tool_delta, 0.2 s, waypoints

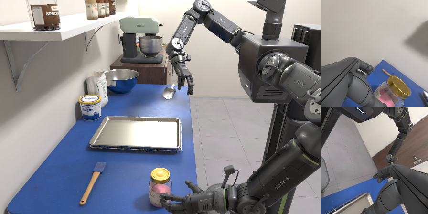R 107 374 998, -7 99 -12, 44 -8 -89, 76, tips 13 -5 105, 20 84 105, 5 83 105, -8 34 55, -18 33 50. L 45 508 527, -61 27 74, 77 0 63, 81, tips 13 10 103, 17 -88 105, 3 -90 106, -11 -84 104, -24 -81 89. Camera 599, 0 42 91, 100 0 0

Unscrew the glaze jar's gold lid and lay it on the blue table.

R500501500500500500499m500500500r500500499l500500500 L492499510t500499500i500499500m500500500r500494498l500493496
